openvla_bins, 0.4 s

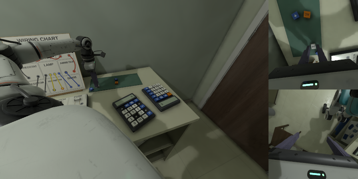R 444 239 -113, 0 77 64, -66 -48 57, 128. L -260 -42 669, 0 77 64, 28 62 -74, 30. Base. Head 49 40. Camera 435, 0 -77 -64

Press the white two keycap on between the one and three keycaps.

128 128 128 128 128 128 255 128 134 133 128 128 128 60 128 128 128 128 128
